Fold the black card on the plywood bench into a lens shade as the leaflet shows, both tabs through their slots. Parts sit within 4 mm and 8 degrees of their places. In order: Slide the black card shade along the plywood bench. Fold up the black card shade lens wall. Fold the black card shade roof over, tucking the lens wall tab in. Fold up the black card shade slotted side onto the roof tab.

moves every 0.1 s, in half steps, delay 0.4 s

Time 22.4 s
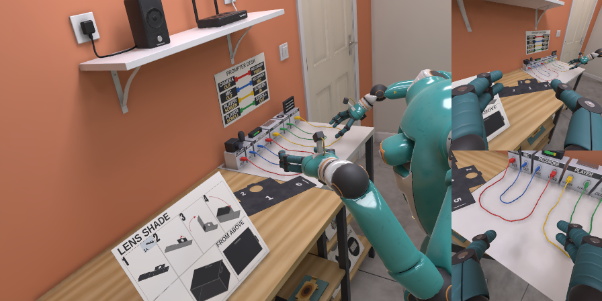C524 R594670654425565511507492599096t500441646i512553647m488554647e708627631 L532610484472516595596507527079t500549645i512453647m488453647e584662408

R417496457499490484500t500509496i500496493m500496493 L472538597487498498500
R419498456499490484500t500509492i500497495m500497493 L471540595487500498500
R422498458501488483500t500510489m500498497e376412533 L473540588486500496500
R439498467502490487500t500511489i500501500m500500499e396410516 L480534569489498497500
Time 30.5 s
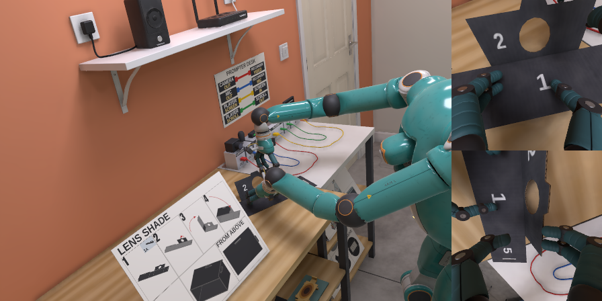C524 R518680597502600495453506588043t500468629i512527628m488527628e587629621 L504694572477569568597508525078t500548645i512453647m488452646e564654475

Ri500503503m500504504 Lm500497502
Ri500504502m500505503 Lt500502501
R499508503498500501500t500503500i500499502m500499502
R497500509498500507500i500498501 Lt500502500
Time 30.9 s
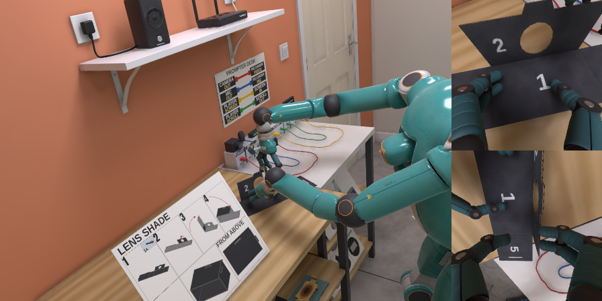C524 R519680595503600495453506588041t500468630i512525628m488526628e587630621 L504694572477569568597508524078t500548646i512453647m488452646e564654475

R493494519496500514500t500503500
R490490528493500525500t500503500i500499500m500499500 L497532497m500496500
R489494533489500533500t500505499i500498499m500498499 Lt500502500
R488504535485502534500t500500499i500499500m500499500 Lm500495500
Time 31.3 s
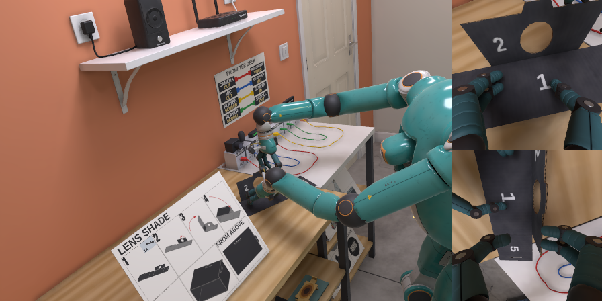C524 R519679595502600494452506588043t500468630i512528630m488528630e588629621 L504694572477569568597508525078t500548646i512453647m488453647e564654475

R486514536483502533500t500501500i500499500e559530536
R487518533482500531500i500501500m500501500e560536529
R489522531482500531500
R492528528481500533500
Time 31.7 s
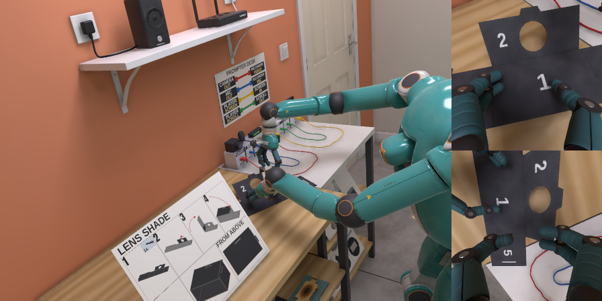C524 R518678600485598490452501588036t500472629i512526631m488526631e596631629 L504694572477569568596508525079t500549646i512453647m488453647e564654475

R495532523481500533500 Lm500495500
R498534520481500533500
R498534515481500533500
R500534508483500533500 L499532496
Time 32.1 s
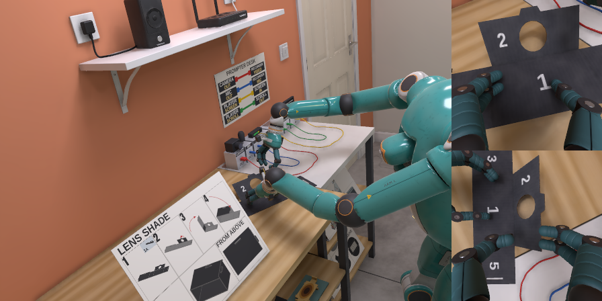C524 R515681607459588477452501588036t500473629i512526630m488526630e612639637 L504694572477569568597508525079t500549646i512453647m488453647e564654475

R504534501483500533500 Lm500494501
R507532496482500531500
R509530495484500528500
R505524496486502523500 Lt500502500
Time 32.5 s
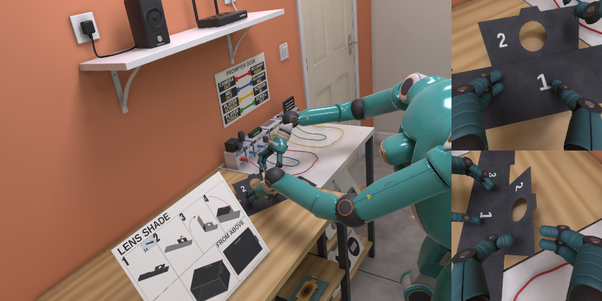C524 R514687610439572466452501588036t500473629i512526630m488526630e625649639 L504694572477569568597508525079t500549646i512453647m488453646e564654475

R502518499492502515500
hold
R498506501
hold
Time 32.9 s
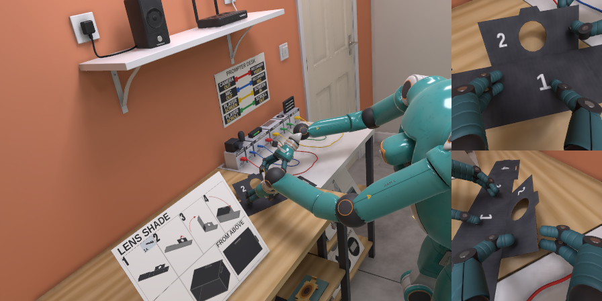C524 R516691609427554459452501588036t500473629i512526630m488526630e632657636 L504694572477569568597508525079t500548646i512453647m488452647e564654475

hold
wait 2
R496506501
R494508502
hold
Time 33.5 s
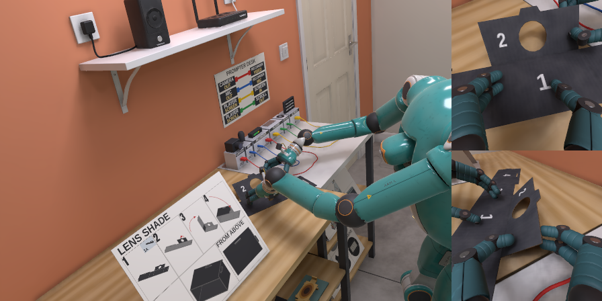C524 R516693609423547458452500588036t500473629i512526630m488526630e635661634 L504694572477569568597508525079t500548645i512453647m488452647e564654475

hold
Rt500501500i500499500m500499500
R499500498t500505500i500495500m500495500 Lt500503500
R502498493
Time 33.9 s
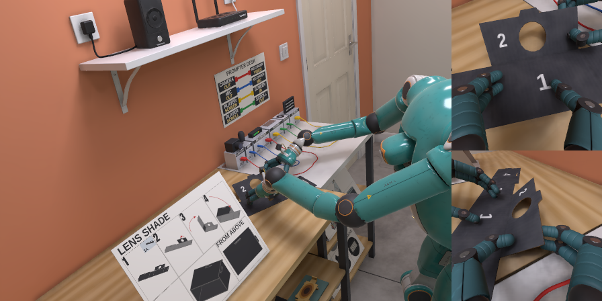C524 R516694609423547458452501588036t500473629i512526630m488526630e635661634 L504694572477569568597508525079t500548645i512453647m488452647e564654475

R508496487i500495500m500495500
R512494479498500501500t500502500i500495500m500495500
R513494475t500502500i500498500m500495500
R513492475500502500500t500502500i500501500m500495500
R511492476500502500500t500503500m500495500
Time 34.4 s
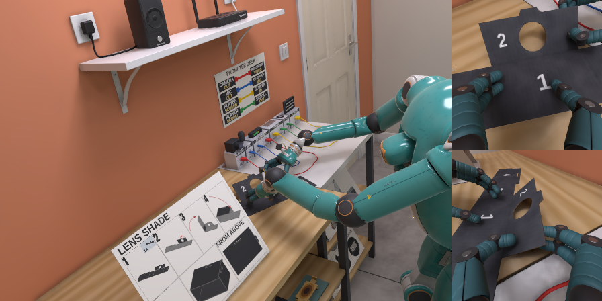C524 R517693608423548458452500588028t500477629i512523630m488522630e636661635 L504694572477569568597508525079t500549645i512453647m488453647e564654475

R512492477t500504500m500495500 Lm500494500
R507494483t500504500m500495500 Lt500503501
R505498488t500504500m500499500
Rt500503500m500500499
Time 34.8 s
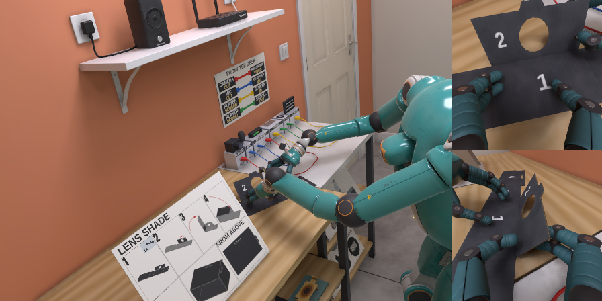C524 R520691602422547459453500588023t500480630i512522631m488517630e639660636 L504694572477569568597508525079t500549645i512453647m488453647e564654475

Rt500503500
R498502501t500503500m500499499
Rt500503500
Rt500503500m500499499 Lm500494501
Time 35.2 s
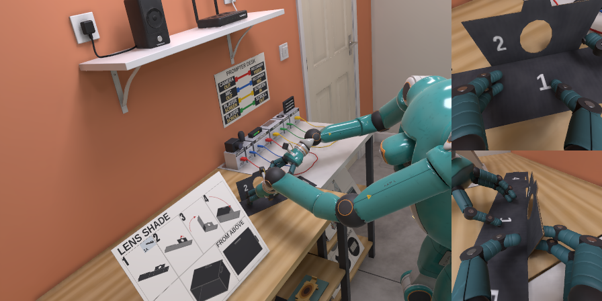C524 R522689599422547459453500588018t500484630i512522631m488515631e641660636 L504694572477569568597508525079t500548646i512453647m488452646e564654475

hold
Rt500502500
Rt500502500
Rt500502500 Lt500504500
Rt500502500
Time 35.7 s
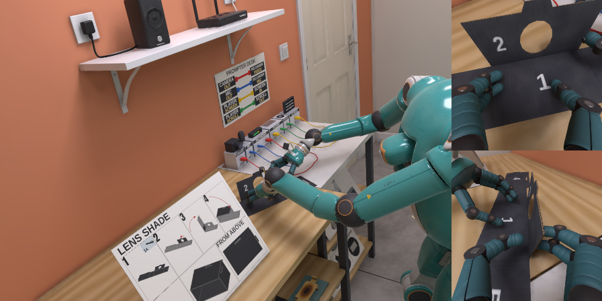C524 R522689599422547458453501588014t500489630i512522631m488517631e641660636 L504694572477569568597508525079t500548646i512453647m488452647e564654475

Rt500502500
Rt500502500
Rt500502500
Rt500502500 Lt500504499
Rt500500499
Rt500500498i500497499m500496498
Rt500504495i500493497m500492496
Rt500509493i500489495m500489494
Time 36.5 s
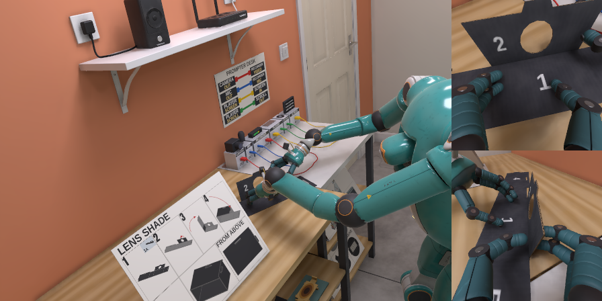C524 R522689599422547458453501588010t500493630i512522631m488517631e641660636 L504694572477569568597508525079t500549646i512453647m488453647e564654475

Rt500509493i500490495m500489494 Lt500503501
Rt500507496i500492497m500490495 Lm500493500
Rt500506497
hold
